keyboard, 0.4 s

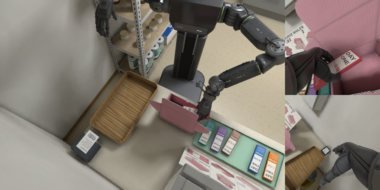R -177 602 631, 0 100 0, -34 0 -94, 81, tips 13 -10 103, 18 89 104, 3 90 105, -11 90 102, -24 88 86. L 223 1029 395, -22 98 2, 30 4 95, 43, tips 12 -11 104, 18 -67 105, 4 -66 105, -10 -66 102, -23 -66 92. Base. Camera 1162, -7 89 45, 100 7 0

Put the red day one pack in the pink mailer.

R> a1 L> a54 f10 w15 e10 x15
